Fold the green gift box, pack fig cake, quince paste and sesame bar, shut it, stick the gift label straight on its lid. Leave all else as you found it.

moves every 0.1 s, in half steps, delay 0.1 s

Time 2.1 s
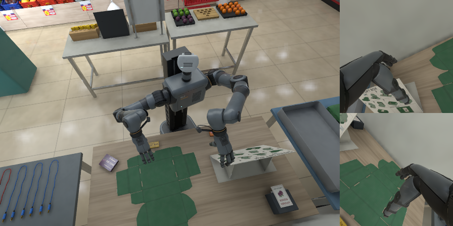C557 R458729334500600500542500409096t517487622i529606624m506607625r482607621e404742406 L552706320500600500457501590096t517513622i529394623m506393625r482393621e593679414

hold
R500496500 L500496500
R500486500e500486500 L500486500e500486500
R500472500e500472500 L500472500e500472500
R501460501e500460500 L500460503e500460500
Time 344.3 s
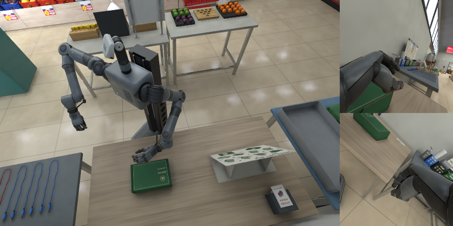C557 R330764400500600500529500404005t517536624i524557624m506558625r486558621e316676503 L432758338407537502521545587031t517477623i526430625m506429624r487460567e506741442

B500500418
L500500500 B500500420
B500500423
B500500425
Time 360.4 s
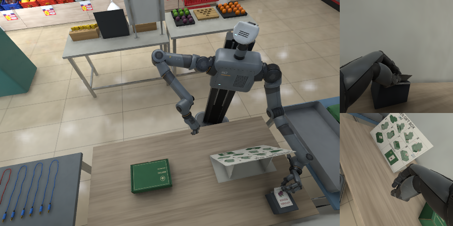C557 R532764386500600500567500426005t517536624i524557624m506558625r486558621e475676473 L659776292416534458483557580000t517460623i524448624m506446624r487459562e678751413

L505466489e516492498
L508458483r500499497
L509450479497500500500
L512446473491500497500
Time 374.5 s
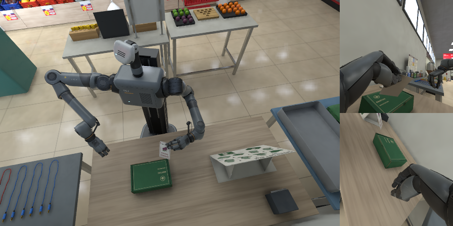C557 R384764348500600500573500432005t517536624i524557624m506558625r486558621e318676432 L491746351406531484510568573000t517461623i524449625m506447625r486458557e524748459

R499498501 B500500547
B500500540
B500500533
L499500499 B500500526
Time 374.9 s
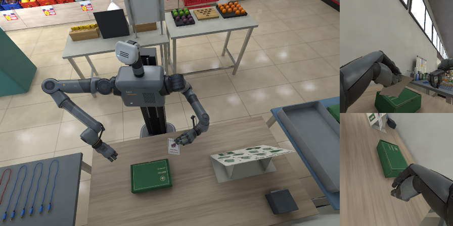C557 R398764341500600500582500442005t517536624i524557624m506558625r486558621e322676414 L503746358409531472500568573000t517461623i524449625m506447625r486458557e521748470

R497500500 B500500519
B500500511
L497500500
hold
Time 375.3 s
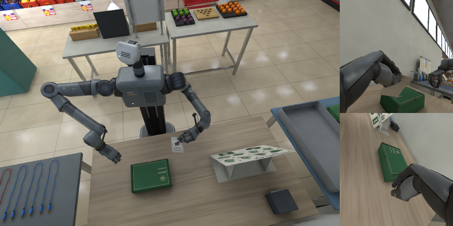C557 R403764338500600500584500446005t517536624i524557624m506558625r486558621e324676406 L508746361411531467496568573000t517461623i524449625m506447625r486458557e520748475

hold
hold
hold
R521490473500496500500 L474502472500498500500
R540482447500494500500 L446504446500496500500
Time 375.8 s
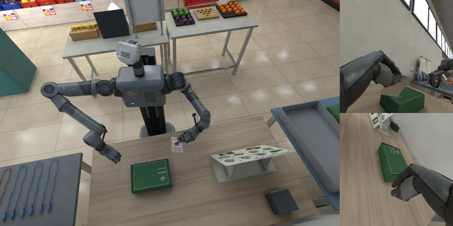C557 R403764338500600500584500446005t517536624i524557624m506558625r486558621e324676406 L507746360411531467497568573000t517461623i524449625m506447625r486458557e520748475

R549480434500492500500 L436504434500496500500
R549480434500492500500 L436504434500496500500
R549478437500492500500 L436504436500494500500
R550478439500492500500 L438504438501494499500
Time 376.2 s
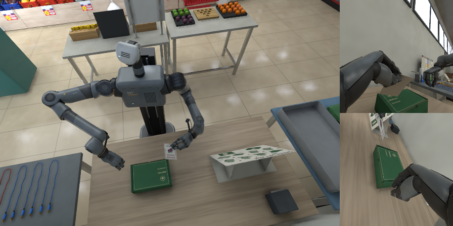C557 R412760325500600500587500451005t517536624i524557624m506558625r486558621e327683393 L494747347411530465495568573000t517461623i524449625m506447625r486458557e520753467

R548478438500492500500 L439504436501494499500
R545480441499492499500 L436504434499494499500
R529488461 L436506434499494499500
L436510436501494499500
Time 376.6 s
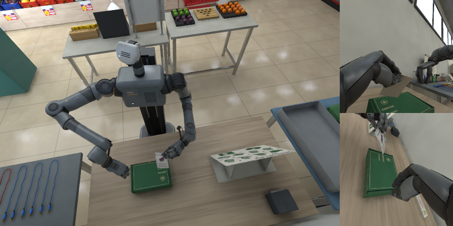C557 R423755312500600501590500457005t517536624i524557624m506558625r486558621e335688379 L481748333413530462492568573000t517461623i524449624m506447625r486458557e521758456

L436512439500494500500
L435514438500494500500e496514438
R499500501 L436520436501494499500e506510433
L443522438500494497500e493508438
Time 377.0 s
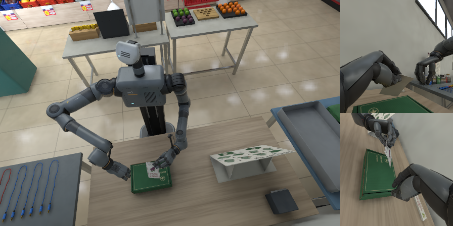C557 R424755311500600500590500457005t517536624i524557624m506558625r486558621e336689378 L467750320414530459490568572000t517461623i524449624m506447625r486458557e519762443

R501500499 L467514463
L487504488500498500500
hold
hold
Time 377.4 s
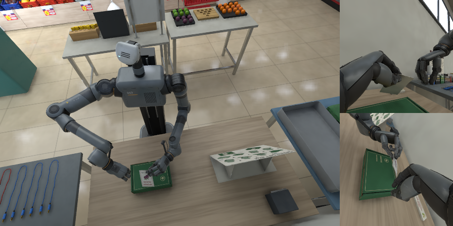C557 R424755310500600500590500457005t517536624i524557624m506558625r486558621e336689378 L459753311415531457488568572000t517461623i524449624m506447625r486458557e518763434

hold
Lt501490497
R500500500 L501500501
hold
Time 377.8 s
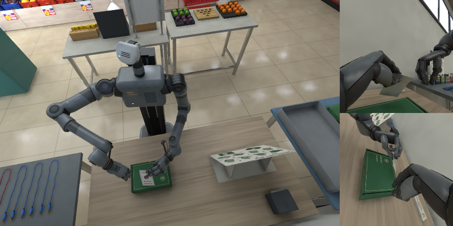C557 R424755310500600500590500457005t517536624i524557624m506558625r486558621e336689378 L459753311415531457488568572000t517461623i524449624m506447625r486458557e518763435

hold
L500500500
hold
hold
R499500501 L493506513500490508500e496500521
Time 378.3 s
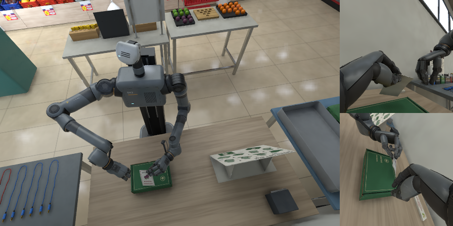C557 R424755311500600500590500457005t517536624i524557624m506558625r486558621e336689378 L459753311415531457488568572000t517461624i524449624m506447625r486458557e518763435

L488514524502482516500e494498541
L492522523502478518500e485498541
R500498500 L496524513502478518500e463500533
R501500499 L499532507503486511500e464502523
